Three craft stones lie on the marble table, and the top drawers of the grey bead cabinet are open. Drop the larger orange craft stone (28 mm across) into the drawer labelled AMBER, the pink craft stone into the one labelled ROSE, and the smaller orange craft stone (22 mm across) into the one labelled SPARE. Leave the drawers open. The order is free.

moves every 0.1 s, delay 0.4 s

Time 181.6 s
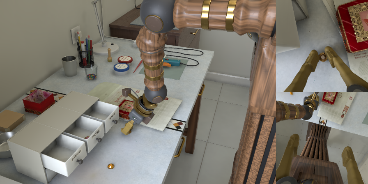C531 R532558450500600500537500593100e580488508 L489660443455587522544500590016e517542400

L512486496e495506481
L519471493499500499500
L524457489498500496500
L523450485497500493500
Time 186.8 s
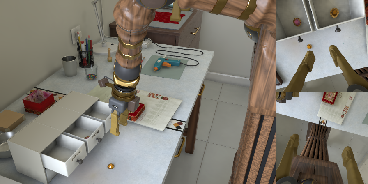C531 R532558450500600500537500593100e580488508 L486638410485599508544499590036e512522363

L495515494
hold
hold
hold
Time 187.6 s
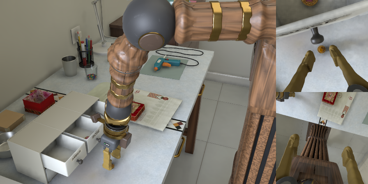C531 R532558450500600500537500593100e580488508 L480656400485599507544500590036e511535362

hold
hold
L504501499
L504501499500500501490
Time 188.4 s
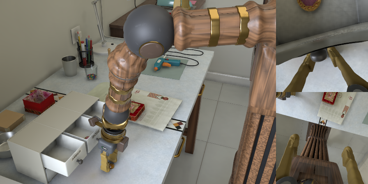C531 R532558450500600500537500593100e580488508 L477660401484598507544500590028e510539364

L504500499
hold
hold
L507489492
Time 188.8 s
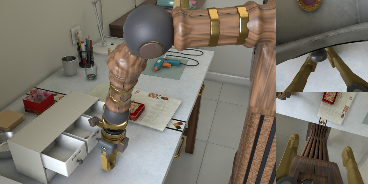C531 R532558450500600500537500593100e580488508 L477660401484599507544500590016e510540364

L509477484
L508460477
L504449476499500500500
L496443477499500499500
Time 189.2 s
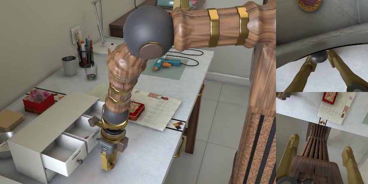C531 R532558450500600500537500593100e580488508 L477660401485599507544500590016e510539364

L487442480499499498500
L478444484499500497500
L470447487498500497500
L463454492498500497500
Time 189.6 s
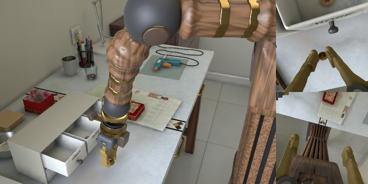C531 R532558450500600500537500593100e580488508 L478645393485599507544500590016e512527353

L459463496
L460477499498500498500
L463492501
L470509503499500499500
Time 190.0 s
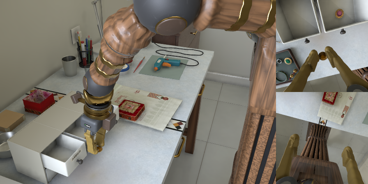C531 R532558450500600500537500593100e580488508 L468627389488599506544500590016e516521343

L477523503
L485534502
L492539501
L498537500
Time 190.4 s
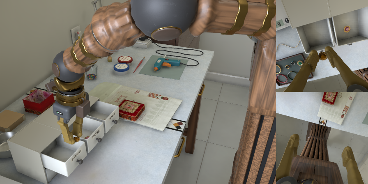C531 R532558450500600500537500593100e580488508 L454623389491599504543500590016e514526347

L501529500
L502517499499500501500
hold
hold
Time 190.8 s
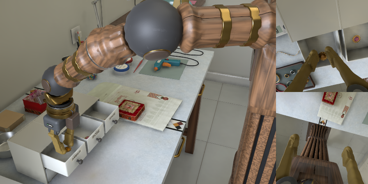C531 R532558450500600500537500593100e580488508 L449636390492600504543500590016e512537353

hold
hold
L503497498500500501509
hold
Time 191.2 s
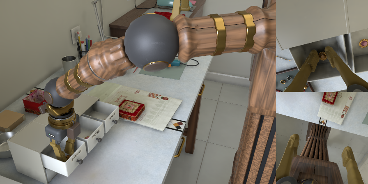C531 R532558450500600500537500593100e580488508 L449640391491600504543500590016e511541355

hold
hold
L503491499
L504478499
L505461498
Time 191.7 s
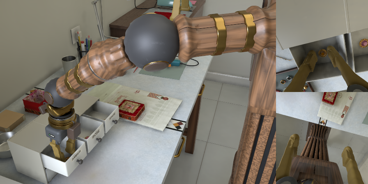C531 R532558450500600500537500593100e580488508 L449640390491599504543500590025e511541355

L508447496
L513441493499500500509
L520442489
L527449486499500499519
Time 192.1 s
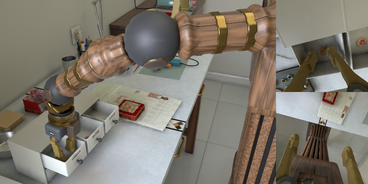C531 R532558450500600500537500593100e580488508 L449635391491599505543500590025e512537353

L533459484
L533471483500500500506
L530481485
L522489488
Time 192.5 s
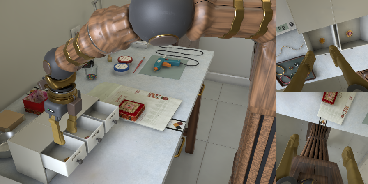C531 R532558450500600500537500593100e580488508 L454616388490599504543500590044e515523343

L513494493
hold
hold
hold
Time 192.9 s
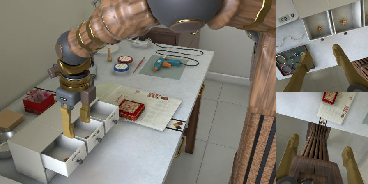C531 R532558450500600500537500593100e580488508 L464608383490599505544500590050e521516333

hold
L503499499
L503499498
hold
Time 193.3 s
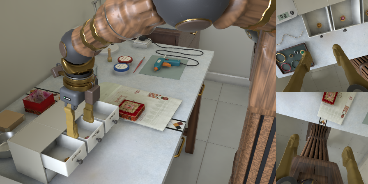C531 R532558450500600500537500593100e580488508 L465608383490599505544500590050e522516332

hold
hold
hold
hold
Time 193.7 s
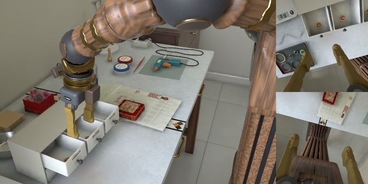C531 R532558450500600500537500593100e580488508 L465608383491599505544500590050e522516332

hold
hold
hold
hold
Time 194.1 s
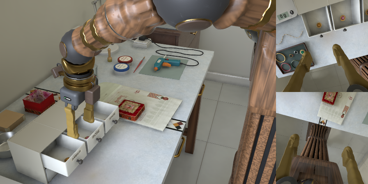C531 R532558450500600500537500593100e580488508 L465608383491599505544500590050e522516332

done
